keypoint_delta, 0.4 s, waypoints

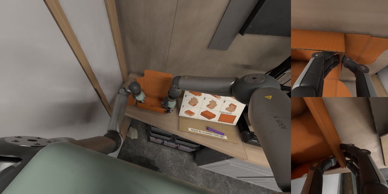R 165 666 431, -8 100 6, 81 10 -57, 5, tips 0 -6 141, 23 9 144, 0 17 145, -23 7 144. L -47 655 517, 10 94 32, -96 0 28, 0, tips 0 9 145, 23 -4 145, 0 -6 146, -23 -9 147. Base. Camera 718, 0 77 64, 100 0 0

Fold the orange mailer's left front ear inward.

R500508499503499496495499501t500520488i500490497m500486495r500492497 L513500497501500501497503493t500495498i500501500m500502499r500504499 B500500500
